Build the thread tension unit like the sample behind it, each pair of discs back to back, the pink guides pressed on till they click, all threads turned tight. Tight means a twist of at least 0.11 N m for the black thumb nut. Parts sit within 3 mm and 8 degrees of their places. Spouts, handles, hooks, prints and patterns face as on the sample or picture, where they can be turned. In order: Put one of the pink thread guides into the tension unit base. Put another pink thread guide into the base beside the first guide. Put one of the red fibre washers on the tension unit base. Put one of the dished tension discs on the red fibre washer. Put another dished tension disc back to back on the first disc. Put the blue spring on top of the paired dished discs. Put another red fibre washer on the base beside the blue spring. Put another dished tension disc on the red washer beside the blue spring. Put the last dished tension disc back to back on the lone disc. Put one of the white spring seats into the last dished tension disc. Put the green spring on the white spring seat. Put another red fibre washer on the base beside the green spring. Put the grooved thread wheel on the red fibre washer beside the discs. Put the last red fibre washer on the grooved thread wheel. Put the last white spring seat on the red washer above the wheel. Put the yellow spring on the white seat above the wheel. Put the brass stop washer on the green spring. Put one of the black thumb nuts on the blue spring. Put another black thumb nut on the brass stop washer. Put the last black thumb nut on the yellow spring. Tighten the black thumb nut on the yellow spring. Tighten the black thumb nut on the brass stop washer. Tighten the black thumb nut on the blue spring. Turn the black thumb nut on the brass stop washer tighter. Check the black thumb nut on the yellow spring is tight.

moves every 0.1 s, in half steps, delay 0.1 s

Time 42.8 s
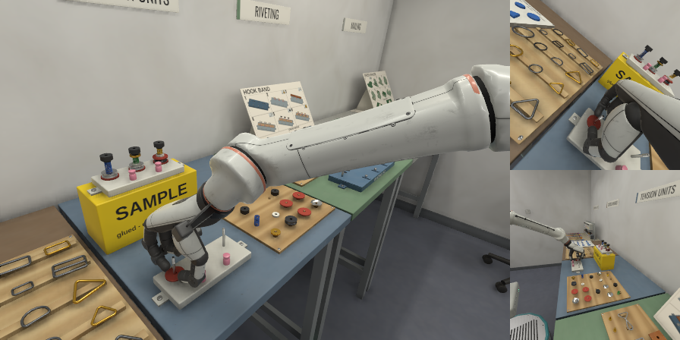C525 R463607349497600495415500553016t525539655i525589657m509564589r486560580l469559572e586507303

hold
hold
Rt500503499i500498499
Rt499500500i500499500
Rt500499500i500501500
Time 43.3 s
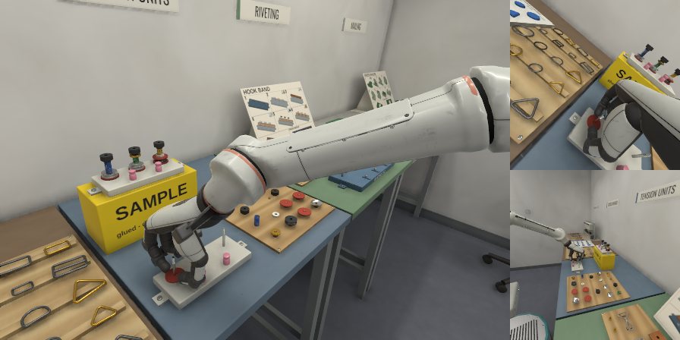C525 R463607349497600495415500553016t525539655i525589657m509564589r486560580l469559572e586507303

Rt500498500i500502500
Rt500497500i500503500
Rt499495500i499508500m500499505r500499502l501498503
Ri499508500m500499508r500499505l500498505
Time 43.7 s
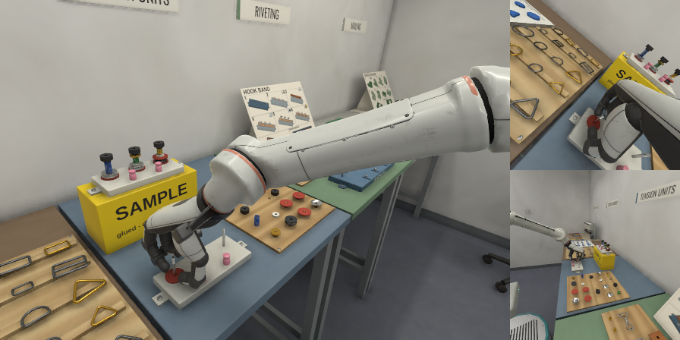C525 R463607349497600495415500553019t524537655i525591657m509564589r486560580l469559572e586507303

Rt499498500m500499508r500496507l501496506
Rm500500509r500498509l501498507
Rt500501500m500499508r500500505l501500505
R500488500r500500506l500501504
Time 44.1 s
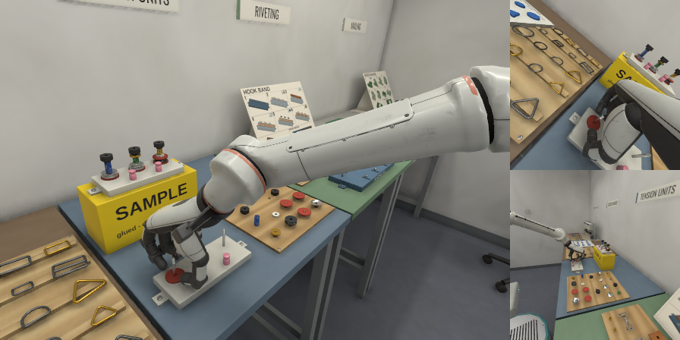C525 R463607349497600495415500553025t523534655i524598657m509562601r486557589l470555580e586507303

R501468501m500500503r500500503l500500503
R503446503r500500503
R507430507r500500501l501500502
R517436529501498499500r500500501
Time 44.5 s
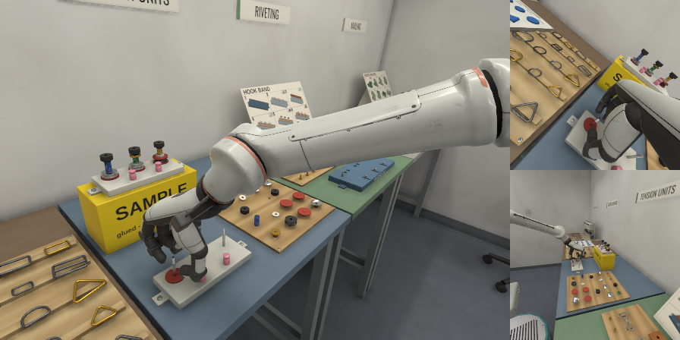C525 R463599349497600495415500553024t524535655i524599657m509562605r486558593l469555584e589506302

R530464562
R541488586500496500500
R548498597500496500500
R549498601501496499500
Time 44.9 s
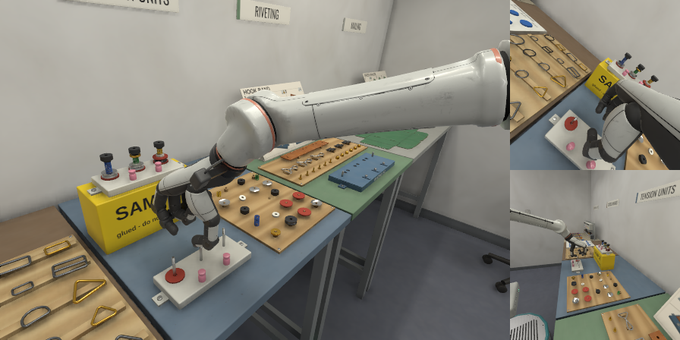C525 R470592363497600496414500551024t524535655i524599657m509562605r486557594l470556585e591506305

R548500599501496499500
R548502597501496499500
R548502597503496500500
R548502597503496500500
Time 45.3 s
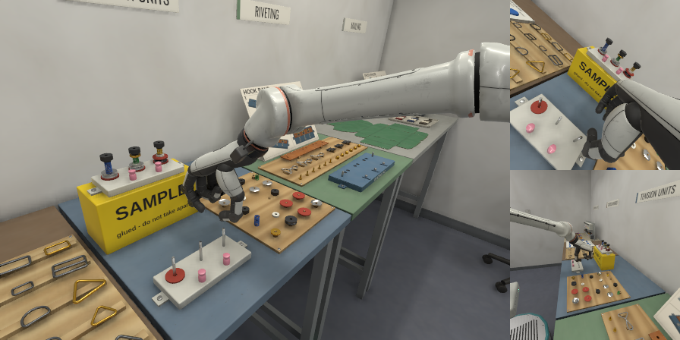C525 R480592385498600496412500548024t524535655i524599657m509562605r486557594l470556585e589507311

R548500597503494500500
R548500597504494498500
R548500597503496497500
R549500598501496499500
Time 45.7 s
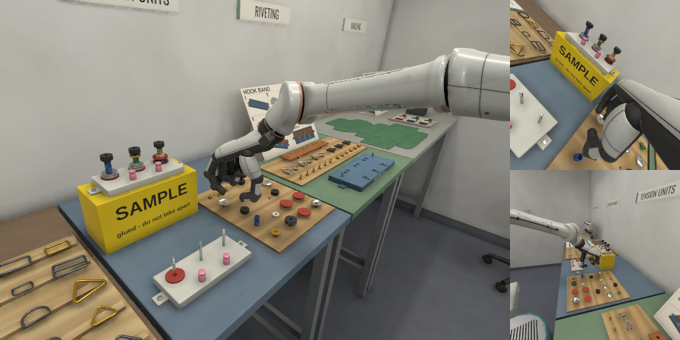C525 R490592407499600498410500544024t524535655i524599657m509562605r486557594l470556585e586510321

R548500597503496500500
R547500594503496500500
R548500597503496500500
R546502595503496500500
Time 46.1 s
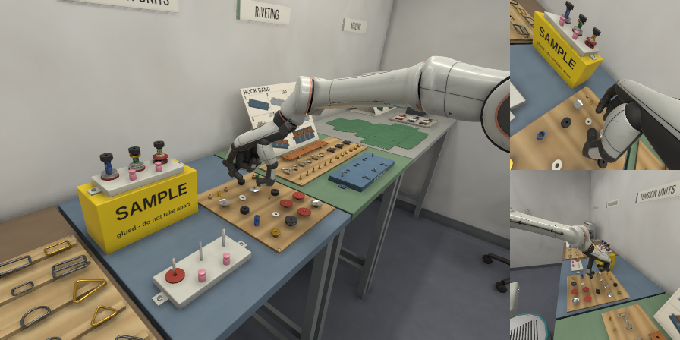C525 R500593429499600498409500540024t524535655i524599657m509562605r486557594l470556585e585516335

R546502592501496499500
R543508587
R536520573503498500500
R527528551
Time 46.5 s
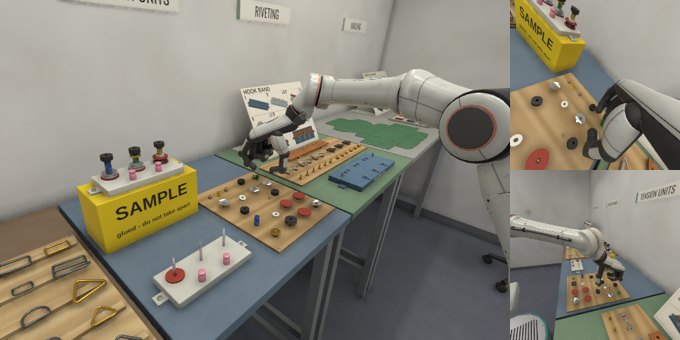C525 R509595449500600498407501538024t524535655i524599657m509562605r486557594l470556585e584526350

R513526525
R506518508
hold
hold
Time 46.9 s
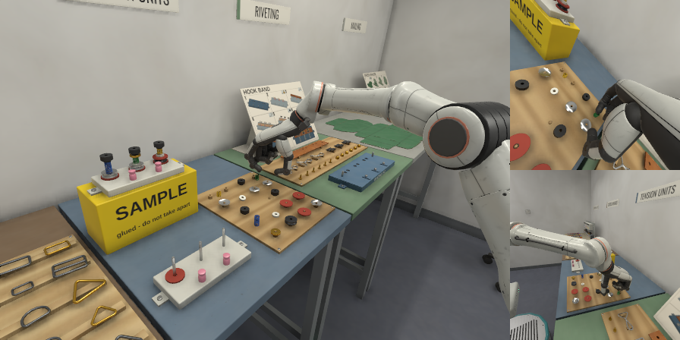C525 R512600455500600499407500537024t524535655i524599657m509562605r486557594l470556585e584529352

hold
hold
hold
R500498497
R500498494
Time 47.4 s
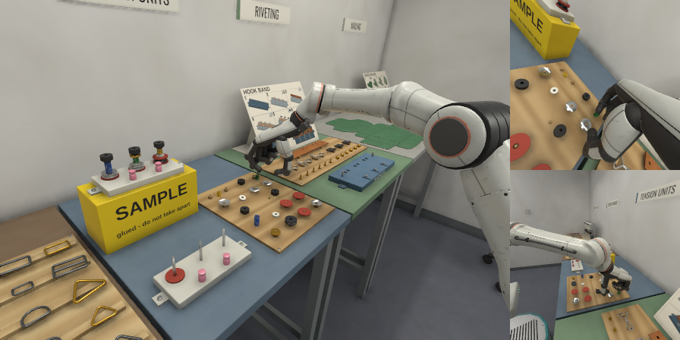C525 R512600455500600499407500537024t524535655i524599657m509562605r486557594l470556585e584528352

hold
hold
hold
R500510494
R498522493
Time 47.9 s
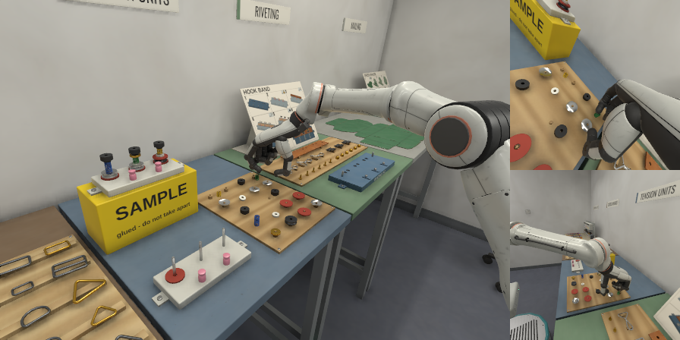C525 R512600455500600500407500537024t524535655i524599657m509562605r486557594l470556585e584528352

R498528493
R501526496
R503522497
R503514497
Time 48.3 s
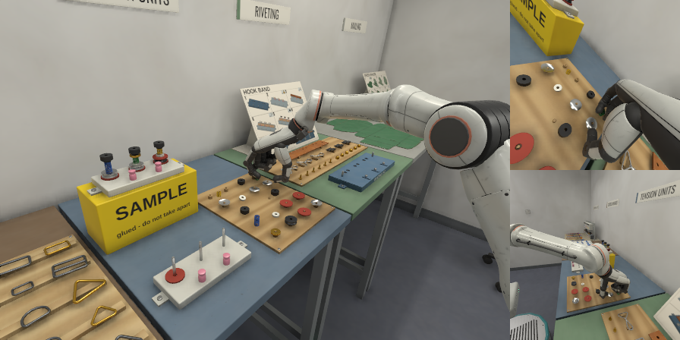C525 R511607454500600499407500537024t524535655i524599657m509562605r486557594l470556585e584528352

R501506499
hold
hold
hold
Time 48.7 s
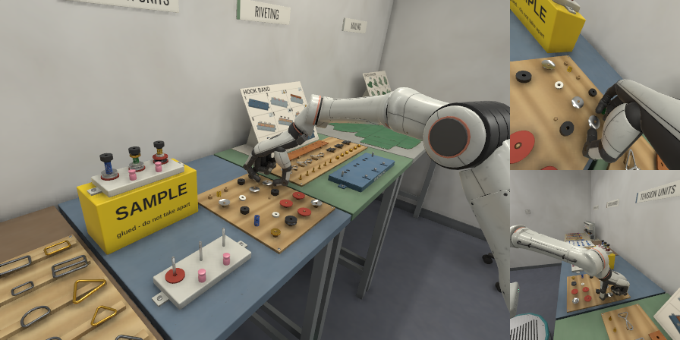C525 R511608454500600499407500537024t524535655i524599657m509562605r486557594l470556585e584528352

Rt501506500i501494500
hold
Ri500494500
Ri500494500
hold
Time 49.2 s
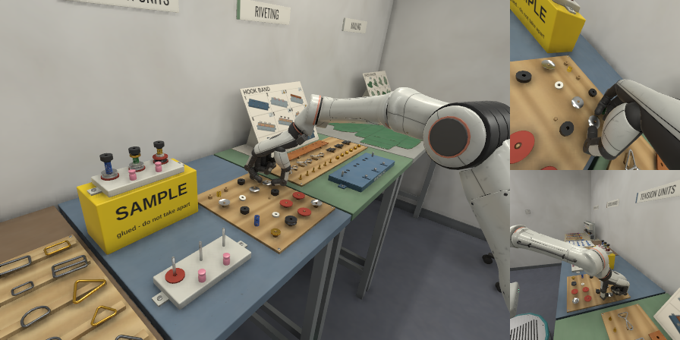C525 R511608454500600499407500537015t525541655i524592657m509562605r486557594l470556585e584528352

Rt500501500
Rt500503500
Rt499500500
Rt500501499i501496498r500500499l500500499
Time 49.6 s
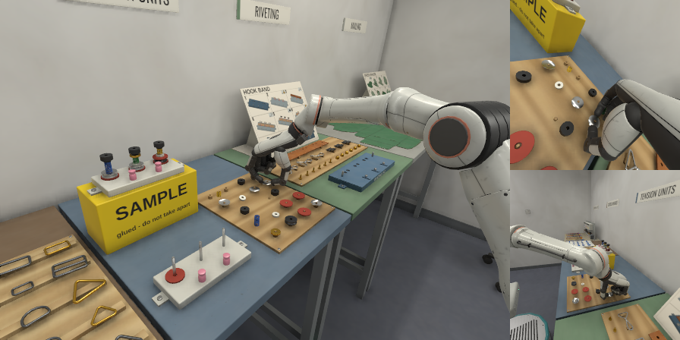C525 R511608454500600499407500537013t524542655i525589657m509562605r486557594l470556585e584528352

Rt500501499i501495498m500500496r500500496l500500497
R500494497l500500496
R501486496t500504499i500496499m500500495r500500496
R503470497m500500495r500500496l501501496
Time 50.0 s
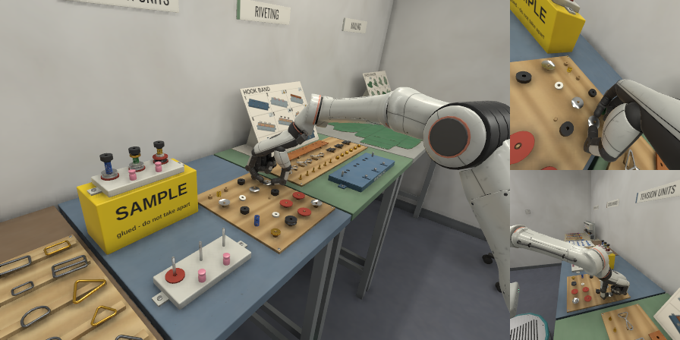C525 R511607454500600499407500537012t524541655i525586656m509562601r486557590l470556581e584528352

R501454499r500500496
R495448488t501504499m500500496r500501496l501501497
R484448464t501503499i500497500m500500497l500501498
R472458435t501502499i500498500m500500499
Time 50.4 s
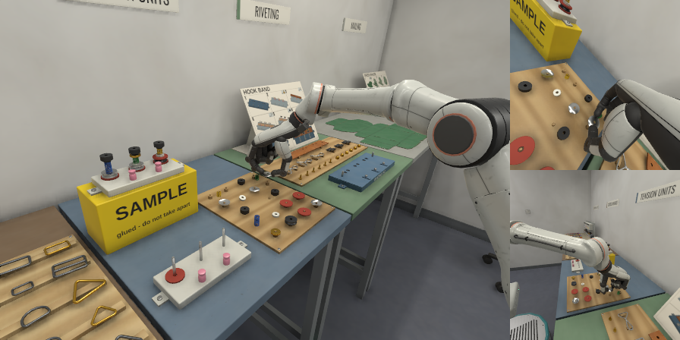C525 R510597450500600499407500537011t524542655i525586657m509562596r486558585l470557577e584525348

R462476414500504500500m500500502r499501501l500500501
R455490400i500499499m500500503r499500503l500499502
R454494399500504500500t500501499m500500504l501499503
R455494398500504500500m500500504r500500503l501499503
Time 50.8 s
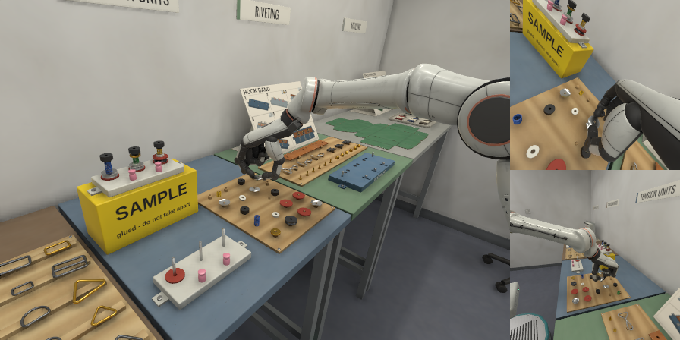C525 R500594430500600500408500540011t525542655i525587657m509562598r486558587l469557579e585515333

R455496400499504499500t500501500r500500503l501499503
R455496400499504499500m500500503
R455494400500506500500r500500502
R455494400500506500500l500500501
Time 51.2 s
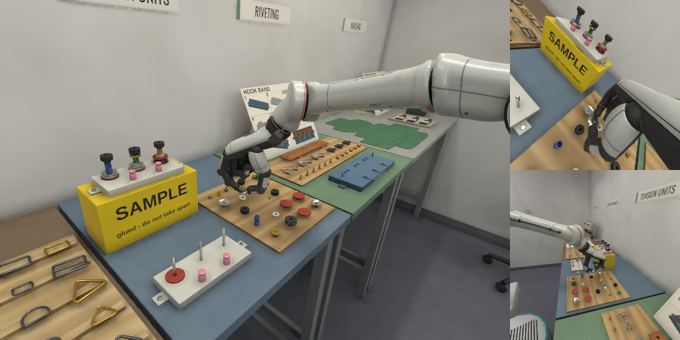C525 R490594408500600500410500544011t524542655i525587657m509562602r486558590l470556582e587510320

R455496400500504500500m499500502
R455496398497504500500r500500501
R455494400497504500500
R455494400499504501500l501500501
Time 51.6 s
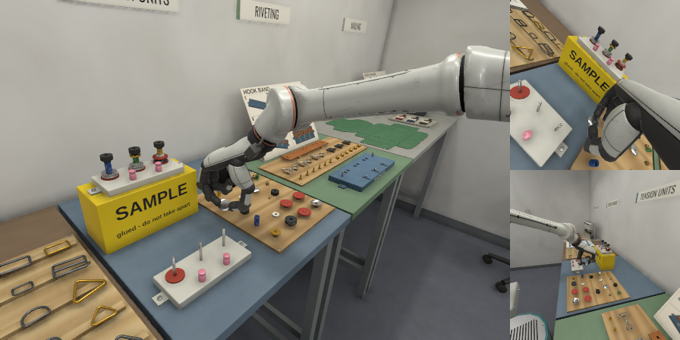C525 R480593386501600500412501547011t524542655i525587657m509561603r486558592l469556583e589507310

R455496400500504500500
R455496400500506500500
R455496400
R458496406497504500500
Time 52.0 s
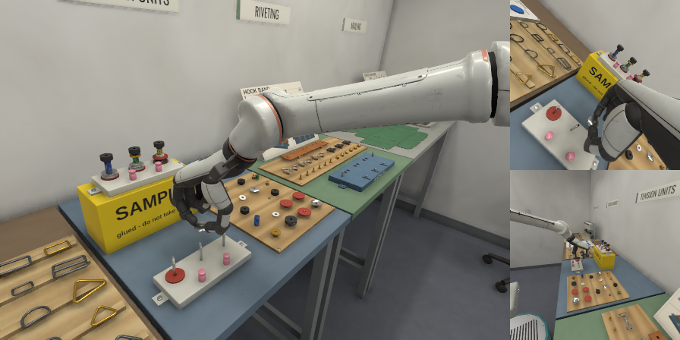C525 R470593364501600500414500551011t524542655i525587657m509561603r486558592l470556583e590506304

R462496417
R470496435499502501500
R482498457
R490498475
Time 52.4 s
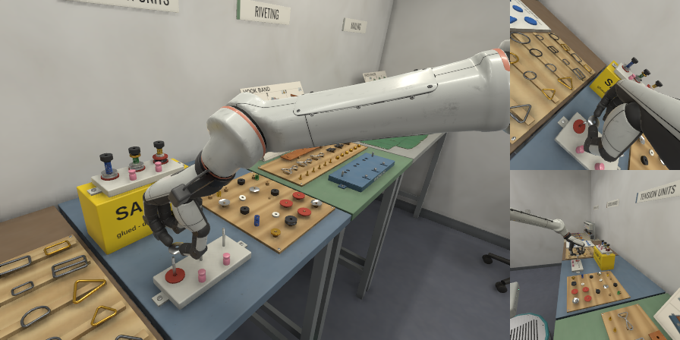C525 R463592350501600500415500552011t524542655i525587657m509561603r486558592l470556583e589506302

hold
R501498499
hold
hold
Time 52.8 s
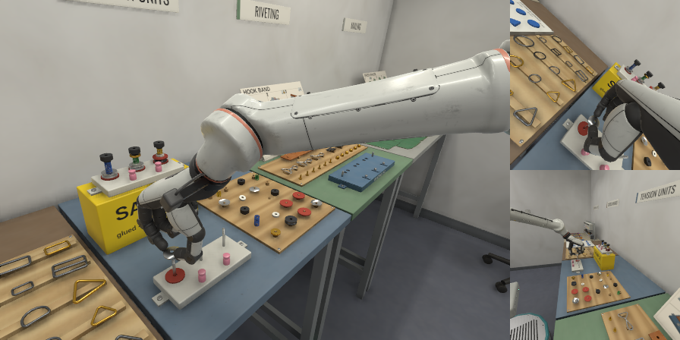C525 R463592348500600500415501552011t524542655i525587657m509561603r486558592l470556583e589506301

hold
hold
R504498504
hold
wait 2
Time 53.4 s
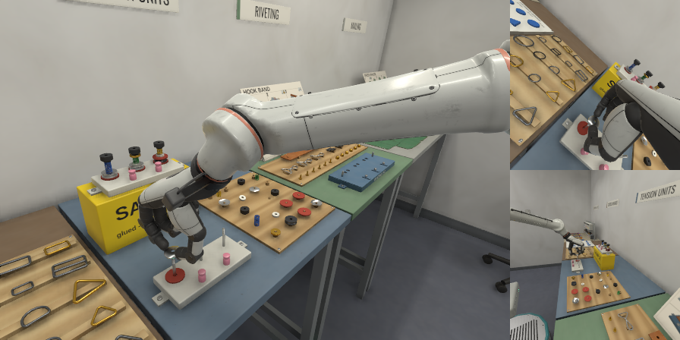C525 R463592349500600500415501552011t524542655i525587657m509561603r486558592l470556583e589506301

R501506501497500503500
R501512501496500504500
R501514501
R501512499
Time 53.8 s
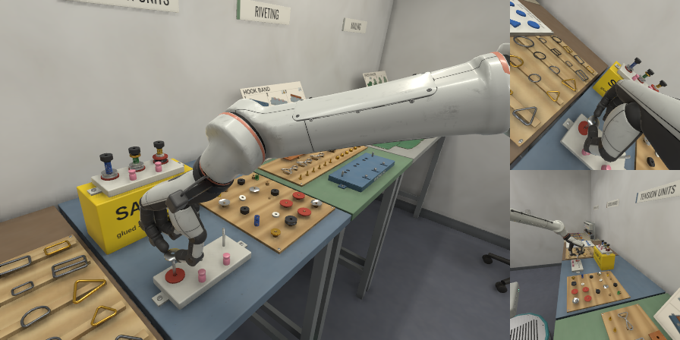C525 R463594349499600498415500552011t524542655i525587657m509561603r486558592l470556583e589506302

R501514499
R503512500
R503512500
R501512501
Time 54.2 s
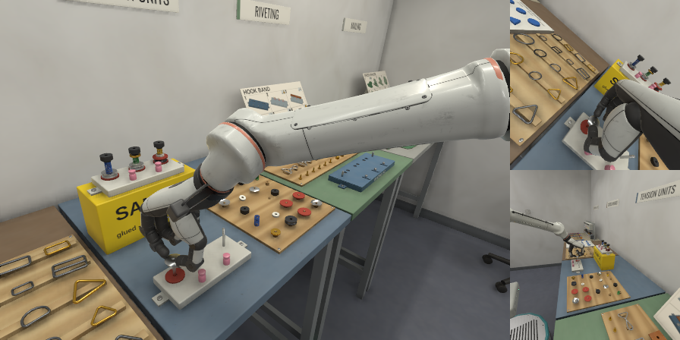C525 R463598349499600498415500552011t524542655i525587657m509561603r486558592l470556583e588506302

R501518501
R503522500
R503524500
R501522499
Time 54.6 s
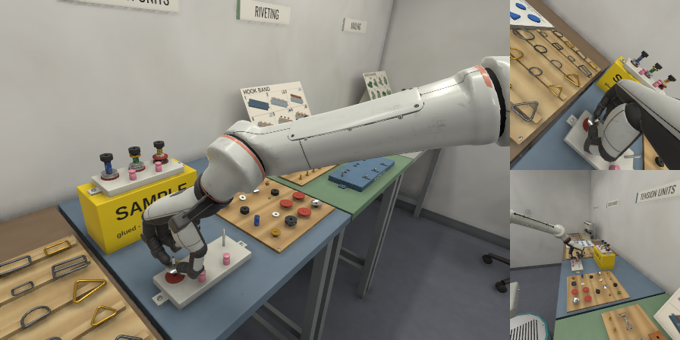C525 R463603349499600498415500552011t524542655i525587657m509561603r486558592l470556583e587506303

R503518500
R503514500
hold
hold
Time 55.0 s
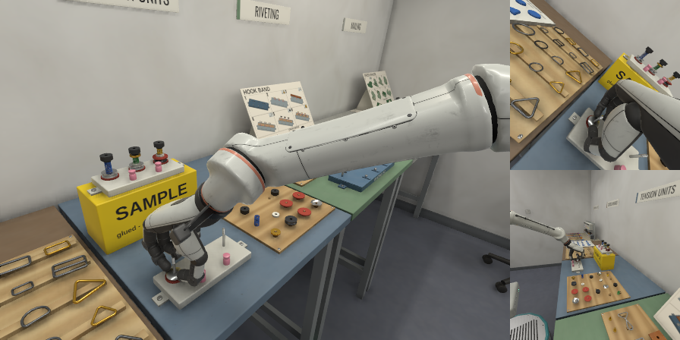C525 R463606349499600498415500552011t524542655i525587657m509561603r486558592l470556583e586506303

hold
hold
Rt500500499i500499500
Rt500501500i500499500
Rt500499500i500501500
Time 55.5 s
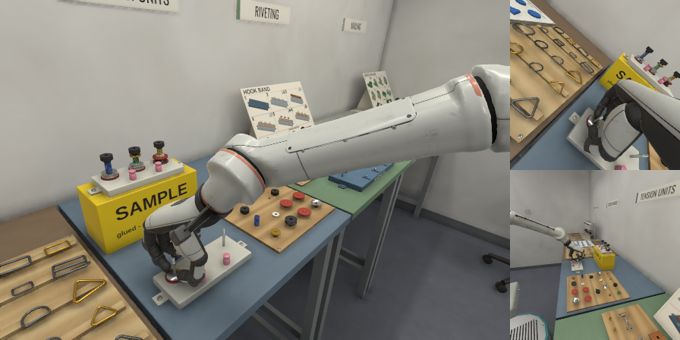C525 R463606349499600498415500552011t524542655i525587657m509561603r486558592l470556583e586506303

Rt500498500i500502500
Rt500497500i500503500
Rt500496500i499504500
Rt499492501i498510500m500500501r500500501
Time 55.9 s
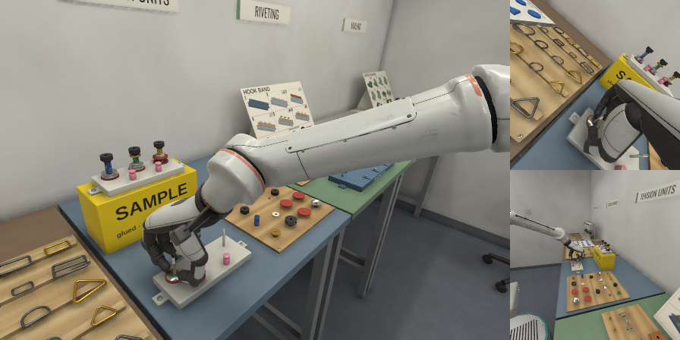C525 R463606349499600498415500552016t524539655i525590657m509562604r486558592l470556583e586506303

Rt499495500l500500501
Rm500500501r500499501
Rm500500501r500499501
Rt500501500
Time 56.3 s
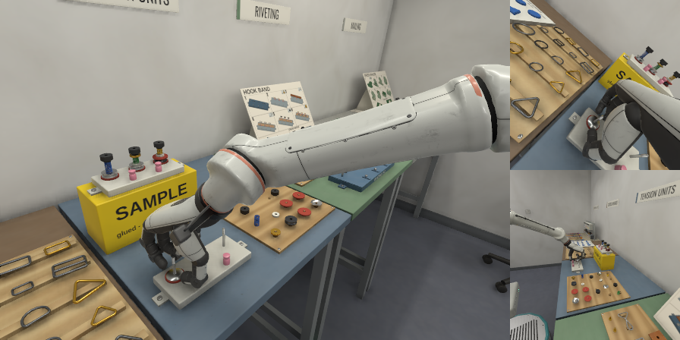C525 R463606349499600498415500552025t523534655i523599657m509562605r486557593l470556584e586506303

Ri500500499
R501488501
R501470501
R503450503
R507434507500502500500
R516440528500504500500
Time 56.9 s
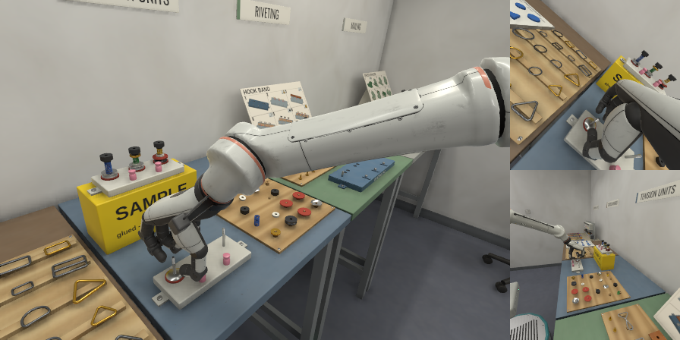C525 R463598349498600498415500552024t524535655i524599656m509562605r486557593l470556584e589506302

R529464561500508500500
R537486584499510499500
R543496595499512499500
R545500594501514499500
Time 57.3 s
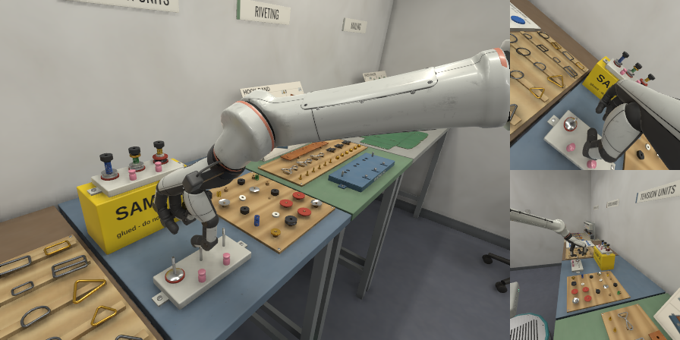C525 R469591363499600497418500558024t523535655i524599656m509562605r486557593l470556584e590506304

R545502594501514499500
R545502594503514497500
R545500597504516498500
R543498595503516500500
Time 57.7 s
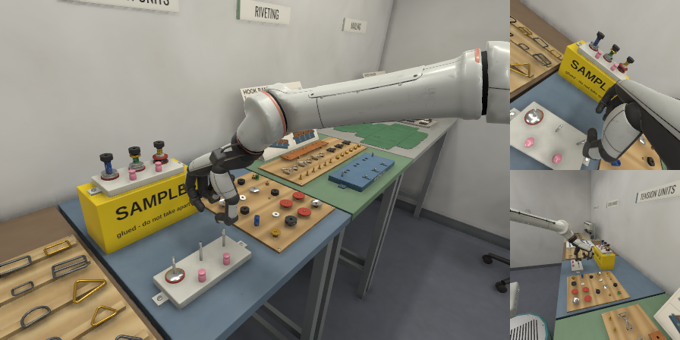C525 R479592384499600498425501566024t523535655i524599656m509562605r486557593l470556584e589507308

R542500597501514499500
R533502597503514497500
R518502597504514498500
R496508585504512498500
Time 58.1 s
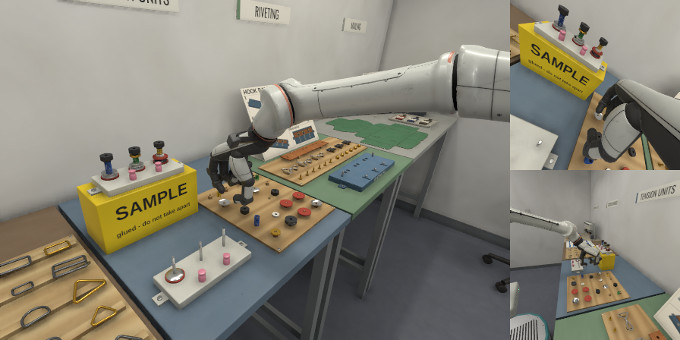C525 R486592406500600498433502574024t523535655i524599656m509562605r486557593l470556584e585509317

R474520562503510500500
R467526537503506500500
R480526517503504500500
R492520503
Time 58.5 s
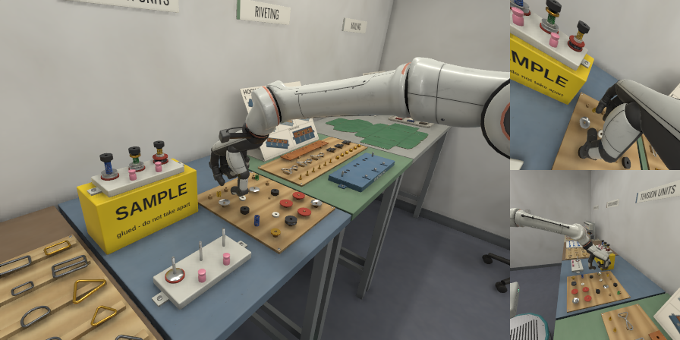C525 R481597419501600498437502578024t523535655i524599656m509562605r486557593l470556584e578514325

hold
hold
hold
hold
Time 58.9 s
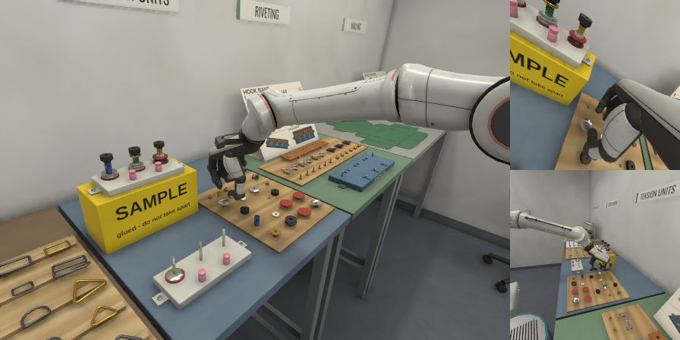C525 R481599419500600499438501578024t523535655i524599656m509562605r486557593l470556584e577514325

hold
R501498496
hold
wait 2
R497512497
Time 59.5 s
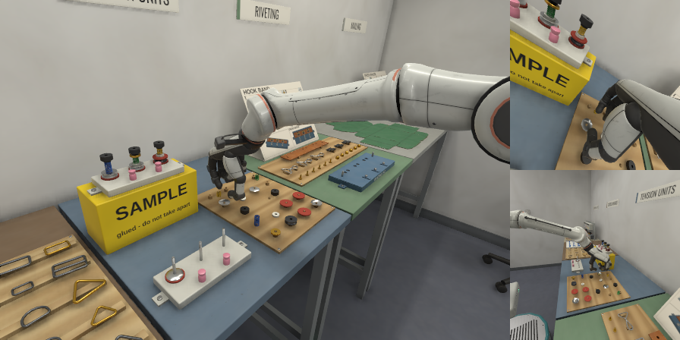C525 R481599418500600499438501578024t523535655i524599656m509562605r486557593l470556584e578514324

R496524496
R497528494
R500524497
R501520499
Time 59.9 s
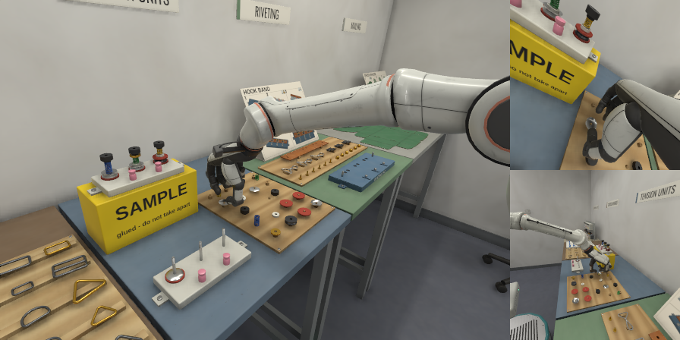C525 R480605418500600499438501578024t523535655i524599656m509562605r486557593l470556584e576515325

R501516499
hold
hold
hold
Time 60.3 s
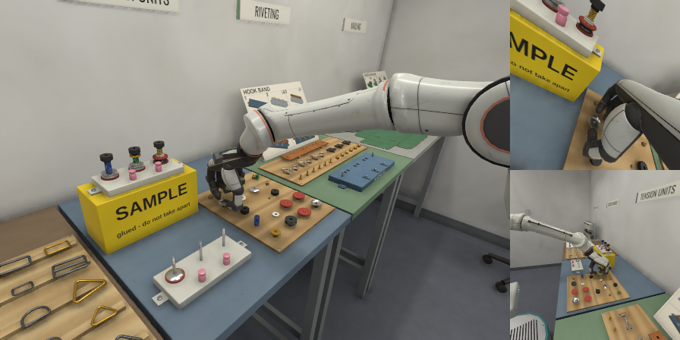C525 R480607418500600499438501578024t523535655i524599656m509562605r486557593l470556584e576515326

hold
R503498500
hold
R501498501
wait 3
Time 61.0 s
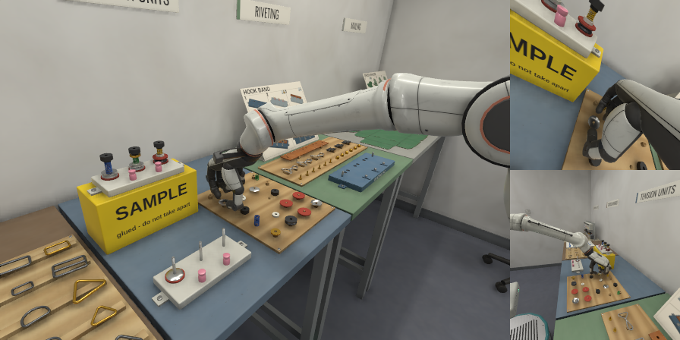C525 R480607418500600499438501578024t523535655i524599656m509562605r486557593l470556584e576515326

Rt501505500i501495501
Ri501490501
Ri501495500
Rt500502500i500494500
Rt500502500
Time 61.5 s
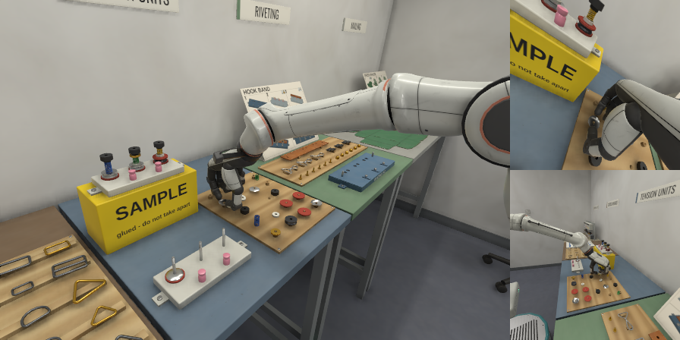C525 R480607418500600499438501578016t524540655i525592657m509562605r486557593l470556584e576515326

Ri500497500
Rt500503499
Rt500500499i500498499
Rt500502499i501495498m500500498r500501498l500500499
